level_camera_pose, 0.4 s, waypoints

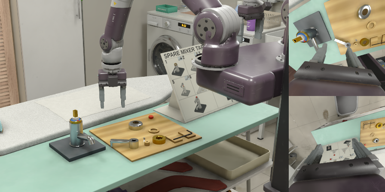R 394 402 1692, 0 100 0, -81 0 -58, 94. L -112 594 1497, -1 100 -1, 99 1 14, 62. Base. Camera 1621, 0 35 94, 100 0 0
R599600673500600500419500442094 L472649624499600499599501514062 B500500500

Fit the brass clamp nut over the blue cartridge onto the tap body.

R598600673500600500419500442094 L495659627499600500596501472062 B500500499
